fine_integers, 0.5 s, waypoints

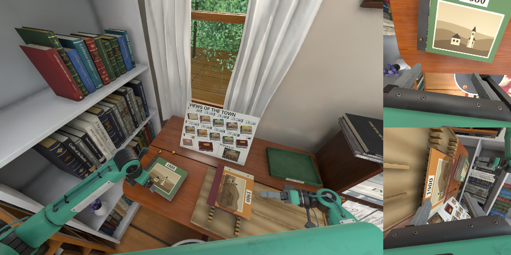R 336 -333 128, 36 83 -44, -19 52 83, 70. L 443 202 118, 5 -4 -100, -58 -82 0, 110. Base. Head -6 45. Camera 136 19 775, 70 -9 -71, -10 -99 2
33550,-33269,12793,198,23603,13617,6981,44325,20248,11831,29751,-9470,929,11000,0,0,0,-1038,7870

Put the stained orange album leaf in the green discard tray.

31615,-34229,8312,5563,22244,16889,6981,44326,20235,11853,29761,-9473,941,11000,-4,-7,-1,-1053,7900
